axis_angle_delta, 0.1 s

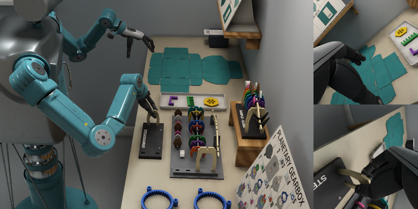R 497 -42 73, 48 -19 -86, 8 98 -17, 9, tips 15 34 125, 21 58 125, 4 59 126. L 471 307 187, 21 0 -98, -98 0 -21, 96, tips 15 12 123, 21 -106 124, 4 -106 125. Base. Camera 360 -1424 1013, 9 84 -54, 99 -11 0

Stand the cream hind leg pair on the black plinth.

right position: 0.0 0.0 0.1; gripper: 0.9; thumb: 0.0 -0.1 0.0; index: 0.0 0.1 0.0; middle: 0.0 0.1 0.0
left position: 0.0 0.0 0.0; rotation: 0.99 0.15 0.07 0.1
